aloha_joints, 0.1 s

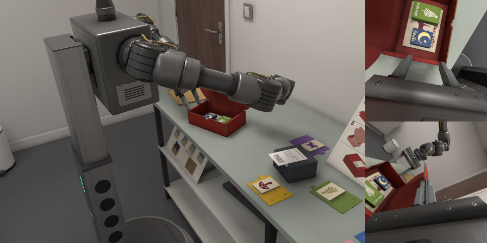R joints 66 27 -86 64 -29 68 -33, 551 -49 225, -32 95 1, 24 8 97, 2. L joints 78 42 -113 120 -34 -21 81, 431 135 81, 16 -48 -86, -95 -32 0, 66. Torso joints 806. Base. Camera -273 -1158 809, 39 78 -48, 87 -48 -8
[1.365, 0.725, -1.975, 2.087, -0.588, -0.370, 1.413, 0.60, 1.144, 0.470, -1.496, 1.118, -0.506, 1.189, -0.574, 0.02, 0.806, 0.000, 0.000, 0.000]

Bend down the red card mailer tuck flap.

[1.360, 0.718, -1.978, 2.075, -0.591, -0.367, 1.410, 0.60, 1.145, 0.458, -1.618, 1.088, -0.284, 1.217, -0.946, 0.00, 0.805, 0.000, 0.000, 0.000]
